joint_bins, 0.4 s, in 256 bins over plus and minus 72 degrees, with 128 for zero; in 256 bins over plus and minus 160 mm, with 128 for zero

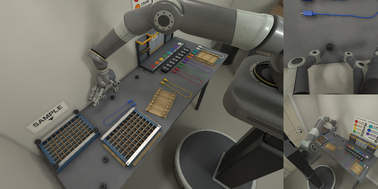R joints -21 72 -5 58 -8 59 -79, 732 235 859, 0 3 -100, 21 98 3, 36, tips 0 -31 176, 30 124 157, 0 28 178, -30 121 161. Torso joints 884. Base. Camera 165 565 1556, 43 -47 -77, -79 -61 -7

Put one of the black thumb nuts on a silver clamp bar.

127 132 126 127 132 123 142 60 128 128 128 128 128 128 128 128 128 128 129 126 128 128 128 128
